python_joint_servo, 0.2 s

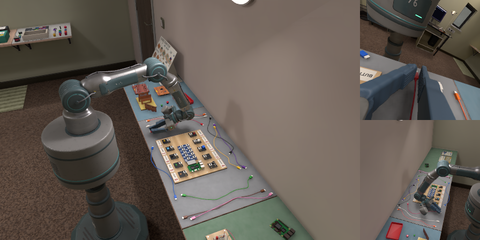R joints 15 79 76 18 89 -5, 424 -30 41, -75 52 -41, 49 85 20, 9. Torso joints 307. Base. Camera -335 -1139 1063, 54 60 -58, 73 -68 -3
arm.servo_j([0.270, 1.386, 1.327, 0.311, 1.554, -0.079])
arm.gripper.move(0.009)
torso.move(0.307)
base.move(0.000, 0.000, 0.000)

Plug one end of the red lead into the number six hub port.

arm.servo_j([0.280, 1.300, 1.424, 0.302, 1.454, -0.110])
arm.gripper.move(0.007)
